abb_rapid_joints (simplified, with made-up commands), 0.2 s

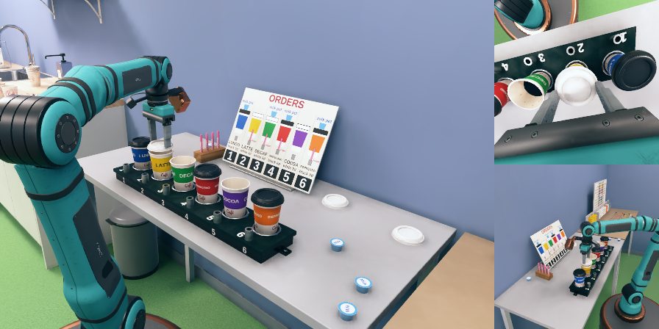R joints -58 -19 111 0 88 34, 273 335 167, 0 0 -100, -39 92 0, 69. Base. Camera 60 -871 572, 37 85 -37, 92 -39 2
MoveAbsJ [-57.7,-19.5,111.5,0.0,87.6,34.5], v10, fine, tool0;
g_MoveTo 68.8;
Set_base [0.0,0.0,0.0];

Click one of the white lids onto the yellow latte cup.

MoveAbsJ [-57.6,-19.4,113.1,0.0,85.9,34.4], v60, fine, tool0;
g_MoveTo 63.0;
Set_base [-0.1,0.1,0.0];
